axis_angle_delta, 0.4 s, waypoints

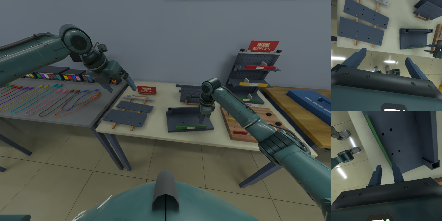R 542 -194 77, 3 0 -100, 99 -16 3, 28. L 530 189 279, 32 -26 -91, -21 -96 20, 110. Base. Head 0 42. Camera 113 0 528, 74 0 -67, 0 -100 0

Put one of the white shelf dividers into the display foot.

right position: -1.3 -12.5 1.8; rotation: 0.02 -0.15 -0.99 27.0
left position: 0.0 0.0 0.0
